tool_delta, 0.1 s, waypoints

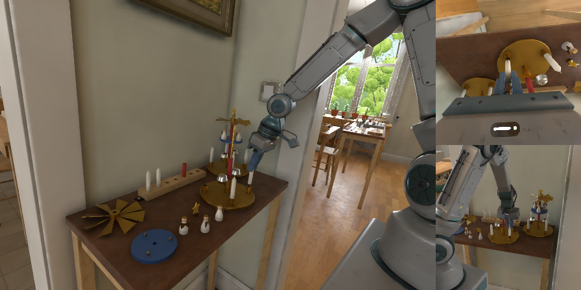R 141 259 681, -22 96 17, -61 -1 -79, 12. Base. Camera 369, 3 27 96, 100 -9 0

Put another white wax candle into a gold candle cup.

R505500517500500500488 B500500500
